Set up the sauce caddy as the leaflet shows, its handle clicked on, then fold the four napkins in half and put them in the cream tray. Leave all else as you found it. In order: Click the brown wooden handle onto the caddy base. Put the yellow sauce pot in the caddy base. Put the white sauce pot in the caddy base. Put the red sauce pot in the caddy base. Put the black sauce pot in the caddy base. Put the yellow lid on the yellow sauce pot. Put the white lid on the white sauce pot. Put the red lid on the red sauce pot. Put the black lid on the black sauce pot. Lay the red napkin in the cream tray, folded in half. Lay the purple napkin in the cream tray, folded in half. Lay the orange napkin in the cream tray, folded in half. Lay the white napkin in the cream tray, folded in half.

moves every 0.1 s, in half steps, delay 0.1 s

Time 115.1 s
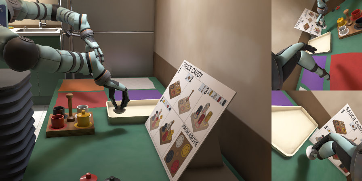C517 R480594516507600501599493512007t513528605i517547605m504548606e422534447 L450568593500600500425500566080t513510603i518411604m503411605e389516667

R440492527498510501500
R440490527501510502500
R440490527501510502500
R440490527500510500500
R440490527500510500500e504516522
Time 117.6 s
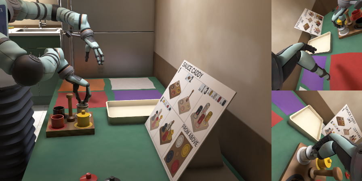C517 R447596532503600497600497493007t513528605i517547605m504548606e421548460 L450568593500600500425500566080t513510603i518411604m503411605e389516667

R499504498
R497504499
R497502499
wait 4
R496498497
hold
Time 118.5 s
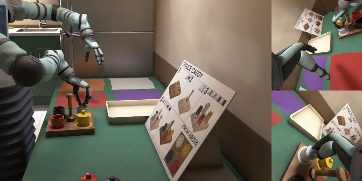C517 R447598532503600497600497493007t513528605i517547605m504548606e420549460 L450568593500600500425500566080t513510603i518411604m503411605e389516667

R498498496
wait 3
Rt500503499i500498499m500499499
Rt500501500i500499500m500499500
Rt500499500i500501500m500501500
R497496499t500498500i500502500m500502500
Rt500498500i500503500m500503500
Rt500497500i500503500m500503500
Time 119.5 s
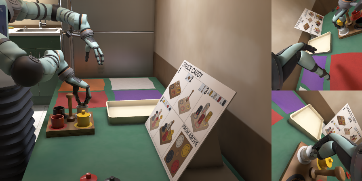C517 R447598532503600497600497493011t513526605i518549605m503550606e420549460 L450568593500600500425500566080t513510603i518411604m503411605e389516667

Rt500493500i500509500m500508500
Ri500509500m500508500
hold
hold
hold
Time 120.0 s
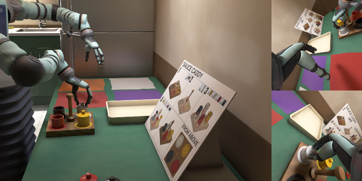C517 R447598532503600497600497493027t512520605i518559606m503559606e420549460 L450568593500600500425500566080t513510603i518411604m503411605e389516667

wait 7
R499492498
R499482498
R499472498
R499462498
R506460488
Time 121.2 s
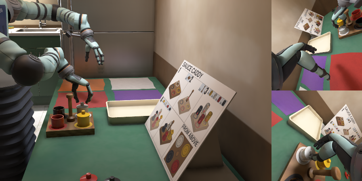C517 R447593531503600497600497493027t512519605i518559606m503559606e421547459 L450568593500600500425500566080t513510603i518411604m503411605e389516667

R520468473502498499500
R533480458501496497500
R542490444503494496500
R543496437503494496500
R536500432503496496500e478466440
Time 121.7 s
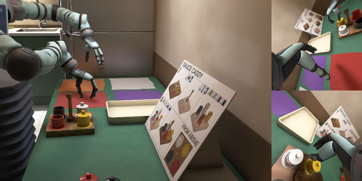C517 R455588521505600499600495496027t512519605i518559606m503559606e419539446 L450568593500600500425500566080t513510603i518411604m503411605e389516667

R528502429
R518504425
R511506421
R509506421
R507508421
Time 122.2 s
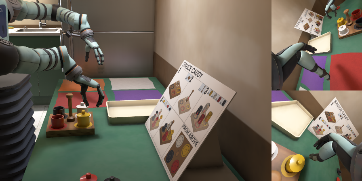C517 R462590498506600500600494497027t512519605i518559606m503559606e409531430 L450568593500600500425500566080t513510603i518411604m503411605e389516667

R507508421
R507506421e463464460
R505506422
R507506421
R507508421
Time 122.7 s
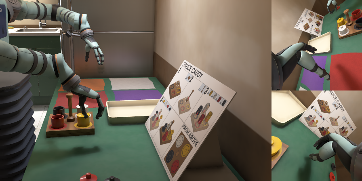C517 R464593479506600500600494497027t512519605i518559606m503559606e398523420 L450568593500600500425500566080t513510603i518411604m503411605e389516667

R507506421
R505506422
R505506422
R507508421
R507508421
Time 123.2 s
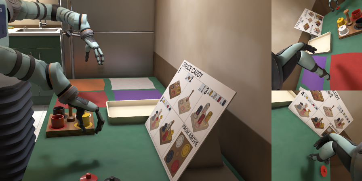C517 R466595457506600500600494497027t512519605i518559606m503559606e390516414 L450568593500600500425500566080t513510603i518411604m503411605e389516667

R507506421
R505506422
R505506422e494484496
R505510427e500488500
R506516442
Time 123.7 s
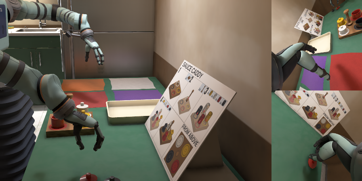C517 R468599433506600500600494497027t512519605i518559606m503559606e387512413 L450568593500600500425500566080t513510603i518411604m503411605e389516667

R502522457
R500530476
R498528487
R498522496
R499520498
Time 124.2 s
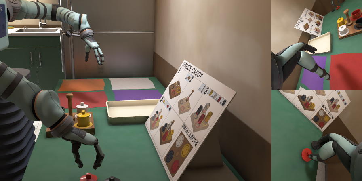C517 R469606426506600500600494497027t512519605i518559606m503559606e388516414 L450568593500600500425500566080t513510603i518411604m503411605e389515667

R499518503
R498516501
R496518502
R498512501
R498502501
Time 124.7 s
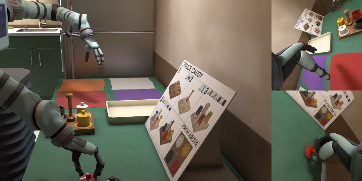C517 R469612426506600500600494497027t512519605i518559606m503559606e389521415 L450568593500600500425500566080t513510603i518411604m503411605e389515667

hold
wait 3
R499496503
hold
R497496504
hold
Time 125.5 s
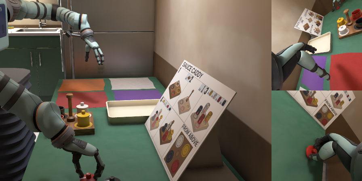C517 R469612426506600500600494497027t512519605i518559606m503559606e388521415 L450568593500600500425500566080t513510603i518411604m503411605e389515667

hold
Rt500504500i500497500m500497500
Rt500507500i500494500m500494500
hold
Rt500506500i500494500m500494500
Rt500506500i500494500m500494500
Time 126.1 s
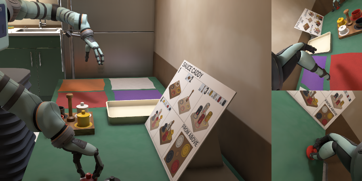C517 R469612426506600500600494497016t513525605i518554606m503554606e388521415 L450568593500600500425500566080t513510603i518411604m503411605e389515667

Rt500505500i500494500m500494500
Rt500506500i500493500m500494500
Rt500501499i500493499m500499499
Rt500505498i500497498m500497498
R498498501t501508497i500497498m500497498
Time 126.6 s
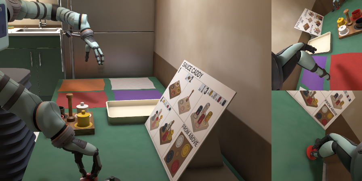C517 R469612426506600500600494497008t513528605i518547606m503549606e388521415 L450568593500600500425500566080t513510603i518411604m503411605e389515667

Rt501508498i500499499
hold
Rt500506498
hold
hold
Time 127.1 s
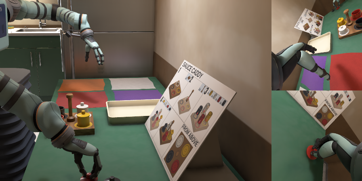C517 R469612426506600500600494497006t513530605i518548606m503549606e389522415 L450568593500600500425500566080t513510603i518411604m503411605e389515667

R498490501
R498482501
R498474501
R498466501
R497458504500498500500
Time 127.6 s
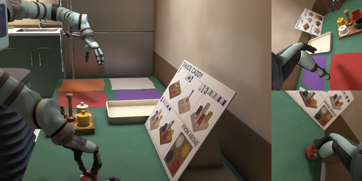C517 R469608426506600500600494497006t513529604i518548606m503549606e388518414 L450568593500600500425500566080t513510603i518411604m503411605e389515667

R494454505
R491454513
R487458524
R480468536500498500500
R473478546500496500500
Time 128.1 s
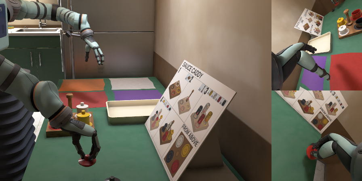C517 R466597431506600500600494499006t513529604i518548606m503549606e385510412 L450568593500600500425500566080t513510603i518411604m503411605e389515667

R470486554i499496499
R468490558502496499500t499506499
R466492558
R466492558500498500500
R468492559500496500500t500507498e505504502
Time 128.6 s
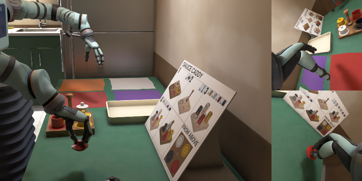C517 R459595445507600500600493501006t512529605i517547606m503549606e382510411 L450568593500600500425500566080t513510603i518411604m503411605e389515667

R468492559501496502500e508506503
R468492558501496502500e508506503
R468492558500496500500e508510503
R467492560500496500500
R466492558
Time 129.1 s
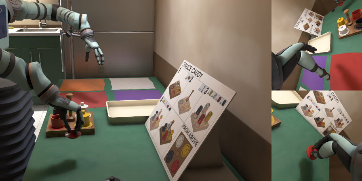C517 R450593462506600500600494505006t512529605i517547606m503549606e384512412 L450568593500600500425500566080t513510603i518411604m503411605e389516667

R468492558500496500500t500506498
R468494558i500497499
R468494559501498502500t500505499i500498499
R468492559501496502500
R468492558500496500500
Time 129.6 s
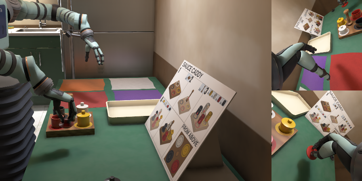C517 R442592478506600500600494507007t512529605i518547605m503549606e388520414 L450568593500600500425500566080t513510603i518411604m503411605e389516667

R468492558500496500500
R467492560
R468492558500496500500e528542526
R472492549e525536526
R475494545502496499500e508554525
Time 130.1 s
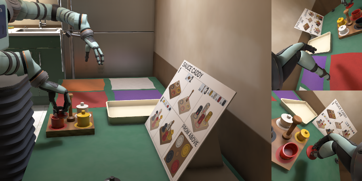C517 R434590494506600500599494511007t512529605i518547605m503549606e394532420 L450568593500600500425500566080t513510603i518411604m503411605e389516667

R476496542e461610530
R479500534e445618533
R482506526500500500500e465580532
R487514519e484544523
R492518511
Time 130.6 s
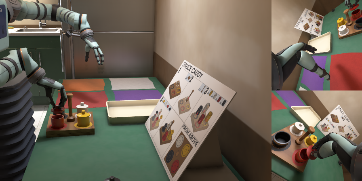C517 R428591504506600501599494512007t512529605i518547605m503549606e386554427 L450568593500600500425500566080t513510603i518411604m503411605e389516667

R495516504
R498512501
hold
hold
hold
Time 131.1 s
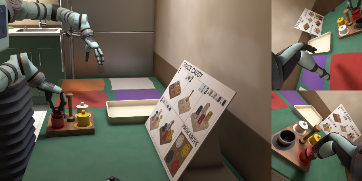C517 R428595505506600501599494512007t512529605i518547605m503549606e385556428 L450568593500600500425500566080t513510603i518411604m503411605e389516667

hold
hold
hold
R499498498
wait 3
R498498501498500501500
R498500501495500503500
R498500501495500504500
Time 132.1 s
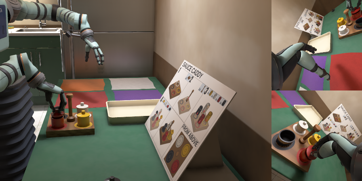C517 R428595505505600499599495513007t512529605i518547605m503549606e386556429 L450568593500600500425500566080t513510603i518411604m503411605e389516667

R498498501497500504500
R498500501
R498504501
R497504499
R497504499
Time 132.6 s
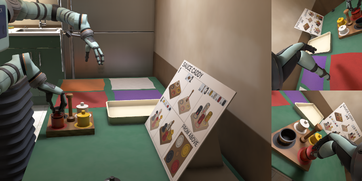C517 R428597505503600498599497513007t512529605i518547605m503549606e386557429 L450568593500600500425500566080t513510603i518411604m503411605e389516667

R498506501
R498504501
R499502498t501506498
hold
hold
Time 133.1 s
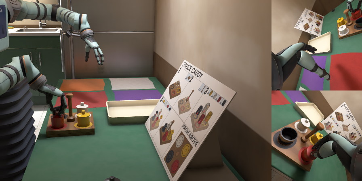C517 R428598505503600498599497513006t513529605i518547605m503549606e386557430 L450568593500600500425500566080t513510603i518411604m503411605e389516667

hold
Rt500504499m501498500
R497498499t500502500i500499500m500499500
Rt500499500i500501500m500501500
Rt500499500i500502500m500501500
Rt500498500i500502500m500502500
Rt500497500i500503500m500503500
Rt500495500i500506500m500506500
Rt500492499i500509499m500511499
Ri500508500m500508500
